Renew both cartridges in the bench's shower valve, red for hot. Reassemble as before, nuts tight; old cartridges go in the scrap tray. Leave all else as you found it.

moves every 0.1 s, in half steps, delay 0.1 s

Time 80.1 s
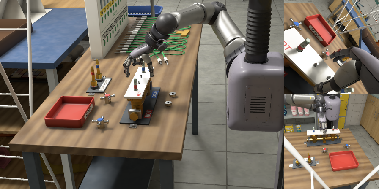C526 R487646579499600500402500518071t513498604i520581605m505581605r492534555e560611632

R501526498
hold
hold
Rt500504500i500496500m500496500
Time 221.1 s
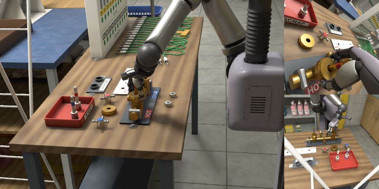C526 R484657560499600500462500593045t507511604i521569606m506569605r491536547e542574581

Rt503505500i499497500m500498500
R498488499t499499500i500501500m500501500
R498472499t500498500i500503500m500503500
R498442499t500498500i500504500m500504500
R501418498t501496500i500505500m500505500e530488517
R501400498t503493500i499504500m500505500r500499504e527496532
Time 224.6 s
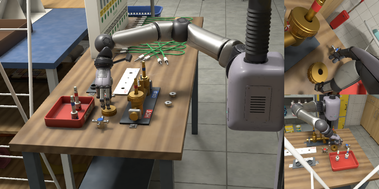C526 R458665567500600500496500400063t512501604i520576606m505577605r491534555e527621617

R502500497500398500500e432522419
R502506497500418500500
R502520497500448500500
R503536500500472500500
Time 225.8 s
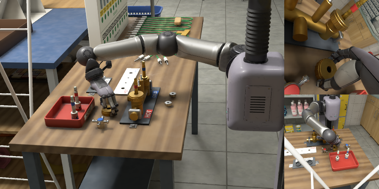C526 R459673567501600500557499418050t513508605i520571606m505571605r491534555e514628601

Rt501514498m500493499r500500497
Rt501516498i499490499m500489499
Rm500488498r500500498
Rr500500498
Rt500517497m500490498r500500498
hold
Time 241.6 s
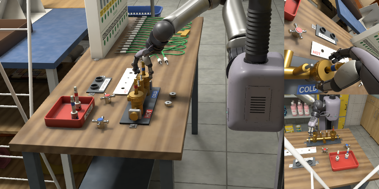C526 R490653597500600499419501559058t513504604i520575605m506574605r491534555e571597626

R500506497500362500500e542708582
R500508500500358500500e532662545
R500512503502358501500e518602520
R500512503500356503500e499538504
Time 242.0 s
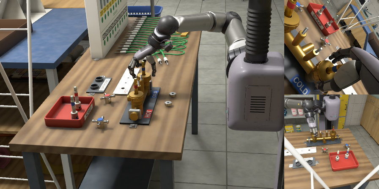C526 R490654597501600499400501491058t513504604i520575605m506574605r491534555e576623636

R499512502500360503500t500504500i500495500m500497500
R497506500498396503500t500506500i500494500m500495500
R498502499498442503500t500506500i500494500m500495500
Rt500501500i500494500m500495500
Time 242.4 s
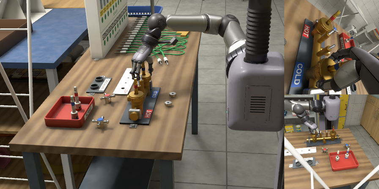C526 R490656597500600499433500425050t513508604i520570605m506570605r491534555e573625637

Ri499500500m500495500
Rt500506500i499497500m500498499
Rt500514499i499494500m500496499r500500498
Rt501520498i499491500m500493499
R500498497500506500500m500492499r500500498
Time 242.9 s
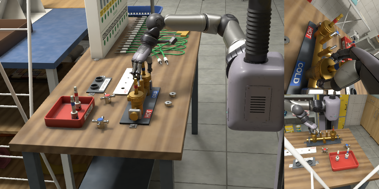C526 R490656597500600499435499424048t513509604i520569605m506569605r491534554e573625637

R501500496501542498500i500490499m500491498r500500498
R501500496501588498500r500500498
R501500496503624500500r500500498
R500500497502640501500
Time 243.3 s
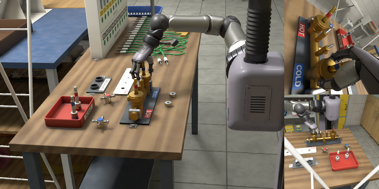C526 R490656597501600500416501446047t511509604i521568605m506569605r491534552e575627637

R500500497502648501500r500500498
R500500497500650503500
R500500497502652501500t505518497r500501498
R500500497502652501500
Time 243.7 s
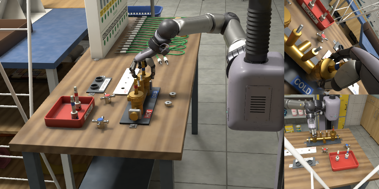C526 R490656597501600500404501529047t511510604i521568605m506569605r491534550e574623636

R500500497502654501500i498491499r500501498e390384440
R500498497502654501500
R498500496503654500500e392404410
R500500497504652498500e406400391
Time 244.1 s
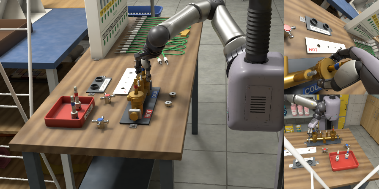C526 R490657597500600499473501596047t512509604i520569605m506569605r491535548e553600624

R500500497502652497500e423396371
R500500497501654498500e434406359
R500498497503654500500e440424354
R498498499503654500500e441450359
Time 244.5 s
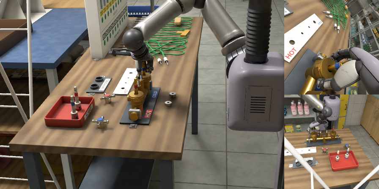C526 R491657597501600499549500587047t513510604i520569605m506569605r491535548e543587608

R498498499503654500500e443474370
R498498499502650501500t501517498m499493499r500501499e445494384
R498498499502614501500t501508500i500496500m500497500e459504414
R498498499500564503500t501500500i500501500m500501500r500499500e475506442
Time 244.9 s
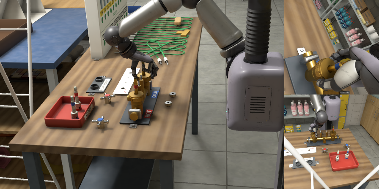C526 R491657597501600500599499516047t513509604i520568605m505568605r491536547e534581586

R498494499500490503500t501498500i500502500m501502500r500499501e492494443
R498490499500422500500t501497500i500503500m500502500
R500486497500376500500t501496500i500503500m500503500
R501484498500354500500t500496500i500504500m500504500r500499503e562454466
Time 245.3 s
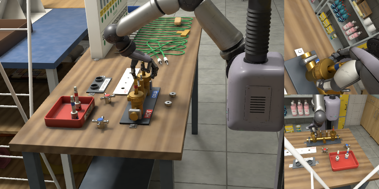C526 R490656597500600500594500534053t514506604i520572605m505572605r491535548e533579573

R503486500500350500500i500502500r500499505e580450481
R503488500502350501500t499499500m500501500e592452499
R501492496500368500500r500500504e585460512
R501494496500392500500r500500503e572470520
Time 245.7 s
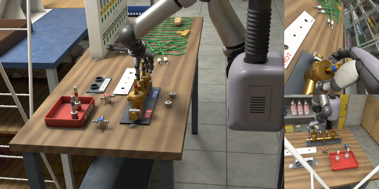C526 R490654598500600500543500590058t513504604i520574605m505575605r491534552e543572571

R500498497500414500500
R501500498500426500500e555492564
R501502498501424498500r500500501e554516640
R501500498500418500500e559552703
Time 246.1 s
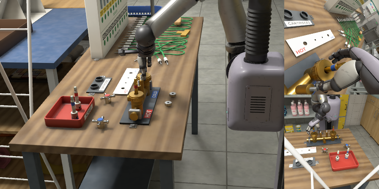C526 R490654597500600500491500600058t513504604i520574605m505574605r491534555e555568575

R497498500499412502500e559588720
R497498500500404503500e561622706
R498498499500394503500e564658689
R498500499499382502500e564690664
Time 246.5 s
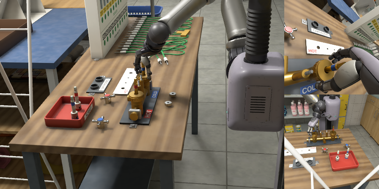C526 R490654597501600500441500581058t513504604i520574605m505574605r491534555e565580609

R498500499499372502500e559716634
R498504499499364502500e544720593
R500508500500360500500e532682555
R500512503500358500500e521620525
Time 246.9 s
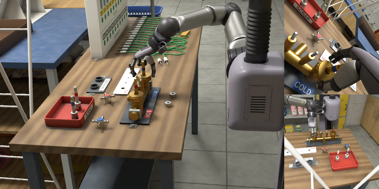C526 R490654597501600499402501518058t513504604i520574605m505574605r491534555e574613634

R500512503500356503500
R500510500499356504500t500502500i500499500m500499500
R498506499499384504500t500506500i500495500m500495500
R497504498500430503500
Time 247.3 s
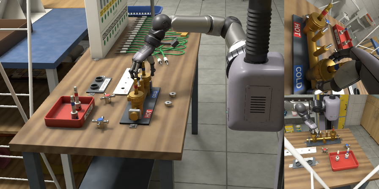C526 R491656597501600500420501439057t513505604i520574605m505574605r491534555e576628637

R500500497499470502500t500506500i500495500m500495500
Rt499500500i500495500m500495500
R501500498500498500500t499501500i500499500m500499500
Rt499508500i500497500m500497499r500500499
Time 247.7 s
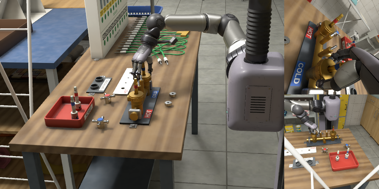C526 R490656597500600499435499424050t513507604i520569605m505569605r491534555e574625637

Rt500516499i499494500m500494499r500500497
Rt500519498i499492499m500492498
R498500499501530498500
R500500497501576498500t500518497i499490499m500491498r500500498
R500500497501616498500i499491499r500500498
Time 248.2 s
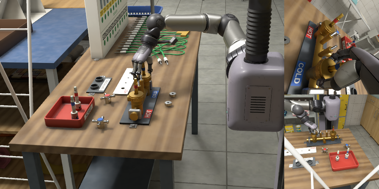C526 R490657597501600500429500430047t513509605i520568605m506569605r491534553e575626637

R498500499502636501500r500500498
R498500499500644503500t502518498r500500498
R498500499500650503500
R498498499500652503500r500501498e434406479
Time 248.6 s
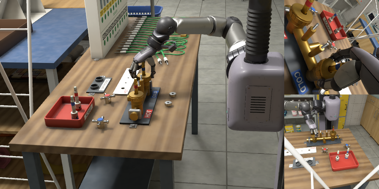C526 R490657597501600500400501500047t512510604i520568605m506569605r491534550e575625637

R498498499502652501500
R498500499502652501500
R500500500502654501500r500501498
R500500497502654501500e393404416
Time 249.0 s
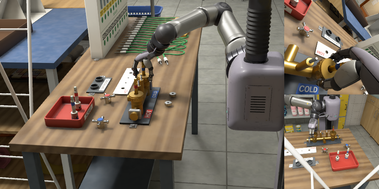C526 R490657597501600500429501570047t513509605i520568605m506569605r491535548e563610632

R500500497502652501500e405406399
R501500498502652501500e422404382
R501500498502652501500e435404364
R501500498503652500500e442420357
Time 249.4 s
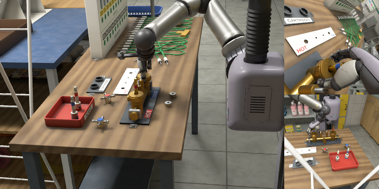C526 R490657597501600500511500599047t513509605i520568605m506569605r491536547e547593616

R501500498502652501500e444444359
R501500498502652501500e445468367
R501498498502652501500e445488381
R500498497502630501500t501510499i499495500m500495499e453502404
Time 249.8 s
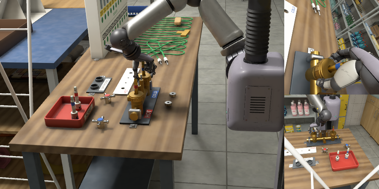C526 R490657597501600500585499553047t514509605i520568605m506568605r491536547e537582592

R498498499500582503500t500501500i500499500m500499500e468506438
R498496499500514503500t500499500i500502500m500502500e487498443
R500492497500440503500t500497500i500503500m500502500
R500488497500388500500t500496500i500504500m500503500
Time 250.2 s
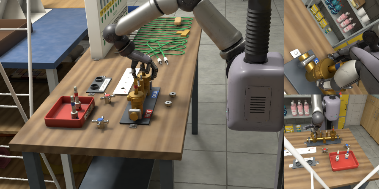C526 R490657597500600500600500501049t514508605i520569605m506570605r491536547e531582579

R501484498500360500500t500496500i500504500m500503500
R500484500500350500500m500503500e573452474
R501488498500348500500t500499500m500502500r500499503e589450493
R502490497500360500500t499500500r500499504e589456510
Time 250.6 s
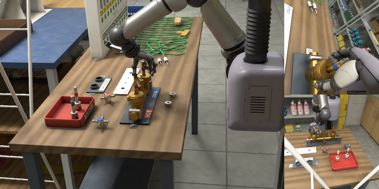C526 R490655597500600500575500566057t514504605i520574605m506574605r491536547e538575571

R502494497500388500500r500500505e576468518
R500496497500412500500r500499505
R498500499500428500500r500499504e549486531
R501500498501432498500r500499503e550500588
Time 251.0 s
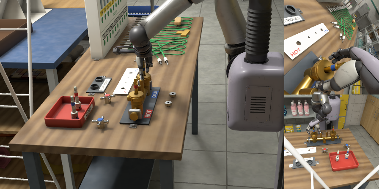C526 R490654597500600500512500599058t513504605i520574605m506574605r491535552e552569573

R501500498500426500500e554528665
R500500500499418502500e559564713
R499498502499410502500e559600715
R498498499500400503500e561638702
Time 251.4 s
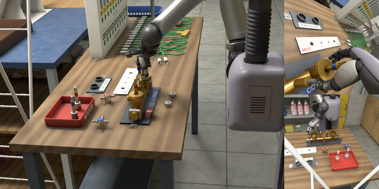C526 R491654597501600500468501595058t513504605i520574605m506574605r491534555e561572595

R498498499500390503500e565672683
R497500498499378502500e563704656
R498502499499368502500e552724619
R500506497500362500500e540708578
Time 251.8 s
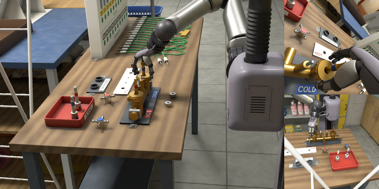C526 R490654597500600500418501557058t513504605i520575605m506574605r491534555e571598627

R502508501499358502500
R502512504502358501500e517594517
R500512503500356503500
R498512499500364503500t500504500i500495500m500496500
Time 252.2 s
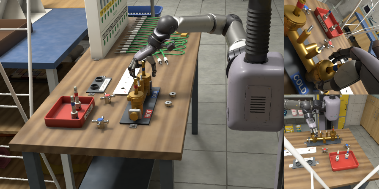C526 R491655597501600500405501469058t513504605i520575605m506574605r491534555e577628637

R497506498498402503500t500510500m500495500
R497502498499446502500t500505500i500495500m500495500
Rt500499500i500495500m500495500
Rt499499500i500499500m499500500
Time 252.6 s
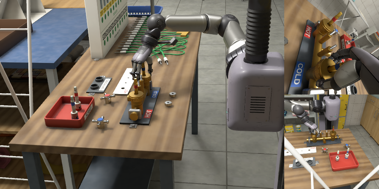C526 R490657597500600499434500425050t514508605i520570605m506570605r491534555e573625637

Rt499507500i499497500m500498500
Rt500515499i499494500m500495499r500500498
Rt501519498i499492500m500492499
R501498498500508500500t501520497i499490499m500491498r500500498
R501500498502546501500t501522497i499488499m500490498r500500498
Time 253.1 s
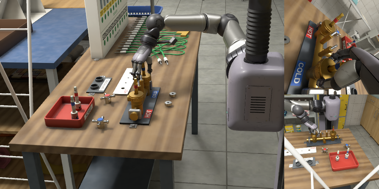C526 R490657597500600500435500424047t513509605i520569606m505569605r491534553e573625637

R501500498502592501500t502524495i499486498m500488497r500500498
R500500497502628501500r500500498
R500500497500642500500m499487497r500500498
R500500497500646500500
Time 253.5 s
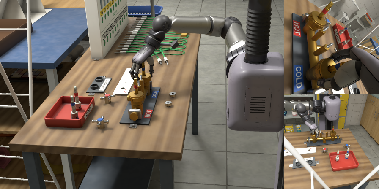C526 R490657597501600500410501457047t512510605i520569605m506569605r491534551e577629637

R500498497500650500500r500501498
R500498497502652501500
R500498497502654501500e402378454
R500498497503652502500t504524496m500488498r500501498
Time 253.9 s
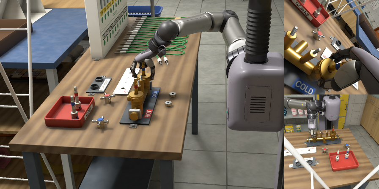C526 R490657597501600499409501541046t512510604i520569605m505569605r491535549e571618635

R500500497503652500500
R500500497503652500500e393402406
R500500497502652497500e406402391
R501500496502654497500e423400371
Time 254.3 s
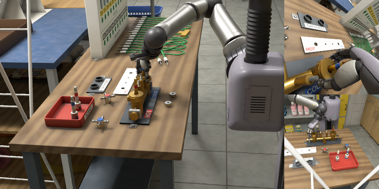C526 R490657597500600499475501597046t512509605i520568605m505568605r491536547e553600624

R500500497501654498500e434410359
R500500497503654500500e442428355
R500498497502652501500e443452360
R500498497503652500500e443476370
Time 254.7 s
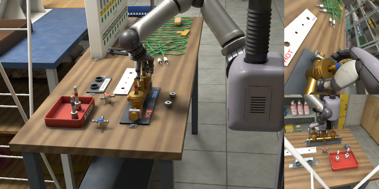C526 R491657597501600500560500580046t513509605i520568605m505568605r491536547e541584601

R498498499502648501500t503521497i498489499m500491498e446496387
R497498498502610501500t501509500i499496500m500496500e458506418
Rt500499500i500501500m500501500e475504445
R498494499500482503500t500498500i500502500m500501500e494494444
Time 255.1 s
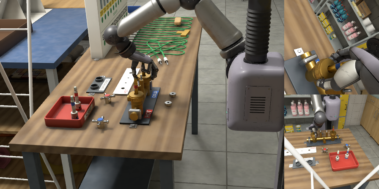C526 R490657597500600500600499503048t513509605i520569606m504569606r491536547e531582580

R498490499500416500500t501497500i500502500m500502500
R500486497500372500500t501496500i500503500m500503500
R501484498501352498500t500495500i500504500m501504500r500499503e562454466
R503486500500348500500t500497500r500499504e581448484
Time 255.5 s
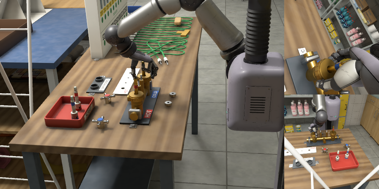C526 R490656597500600500593500536053t513506605i520572606m504572606r491536547e533579572

R501488498500350500500t500499500i500501500r500499504e590450501
R501492496500372500500r500499505e583460511
R501496496501400498500r500499504e567474516
R501498496500424500500t500501500
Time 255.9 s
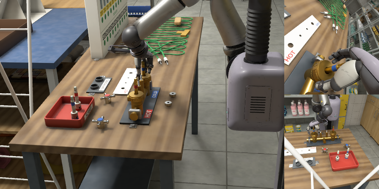C526 R490654597500600500533500595059t513503605i520575605m505575606r491534552e547571571

R501500498500436500500r500500502e547488531
R501500498500436500500t499500500e547502593
R501500498500428500500e552530668
R500500500500418500500e557568716
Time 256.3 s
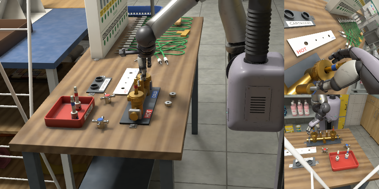C526 R490654597500600500490500599058t513504605i520574605m505575606r491534555e556568577

R499498502499410502500e558602717
R497498500499400502500e561640702
R498498499499392502500e563672679
R500500497499382502500e562700650
